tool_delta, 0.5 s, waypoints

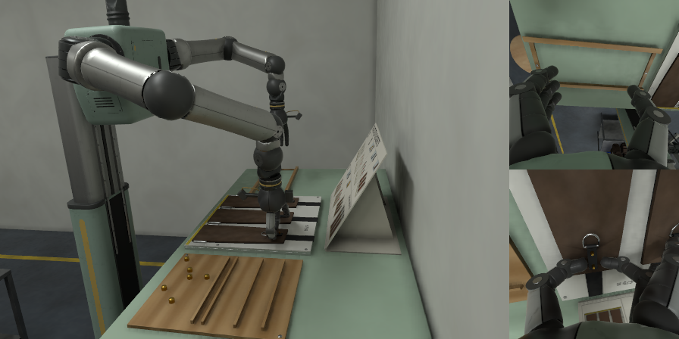R 26 486 1038, 3 99 14, 22 -14 97, 18, tips 0 -19 129, 23 100 131, 0 17 131, -23 94 137. L 74 360 1576, 0 100 -1, -22 -1 -98, 105, tips 0 62 145, 23 -60 147, 0 -61 146, -23 -61 146. Base. Camera 505, -2 28 96, 100 6 0

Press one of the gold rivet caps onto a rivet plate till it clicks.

R532469465502500500500t500500500i500502498m500500500r500506496 L500500500500500500501t500501500i500500500m500500500r500500500 B500500500
